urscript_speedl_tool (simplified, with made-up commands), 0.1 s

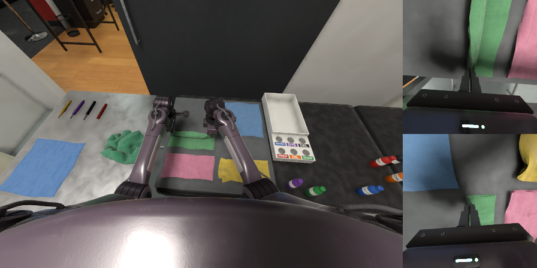R 54 651 400, 0 100 -1, -8 -1 -100, 2. L -153 651 416, 0 100 0, -8 0 -100, 2. Base. Camera 707, 0 85 52, 100 0 0

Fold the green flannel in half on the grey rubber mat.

right: speedl(in_tool([-0.009, -0.067, 0.042, -0.13, 0.02, -0.01]), a=5)
right: rq_move(255)
left: speedl(in_tool([-0.008, -0.065, 0.058, -0.11, -0.05, 0.00]), a=5)
left: rq_move(255)
set_base([0.000, 0.000, 0.00])
